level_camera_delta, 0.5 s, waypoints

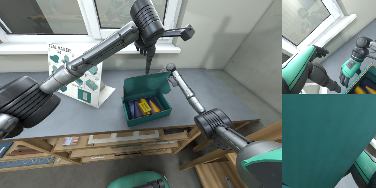R 28 431 426, -34 94 -6, -90 -35 -26, 79, tips 15 -1 124, 21 93 126, 4 94 125, -13 95 122, -27 96 107. L 34 199 396, 1 97 25, -3 25 -97, 96, tips 15 12 123, 21 -106 124, 4 -106 125, -12 -107 122, -28 -104 102. Base. Head -12 36. Camera 1258, 2 72 70, 100 -3 0

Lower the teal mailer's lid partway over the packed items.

R500500500500500500501t501500500i500500500m500500500r500500500l500500500 L516527453500501500500t500501501i500500500m500500500r500501500l501500500 B500500500
